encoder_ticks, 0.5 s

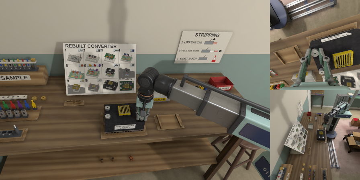R joints 38 92 95 95 0 -92 67, 563 -396 108, 0 0 -100, 97 -25 0, 23. Torso joints 660. Base. Camera 742 155 753, -18 -74 -64, -98 15 9
2477,3097,95,95,2048,998,2806,23,660,0,0,2048

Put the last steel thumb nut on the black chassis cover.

2478,3095,94,94,2049,1001,3715,0,660,0,0,2048
